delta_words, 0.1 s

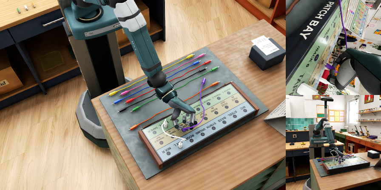R 88 1054 566, -6 51 -86, 100 0 -6, 1, tips 18 35 106, 18 57 109, 6 45 63. Base. Camera 1147, -6 81 58, 100 7 0

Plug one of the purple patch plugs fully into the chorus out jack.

R down 3 tipaway 0 close 1t501510495i502489494m500500500 B500500500
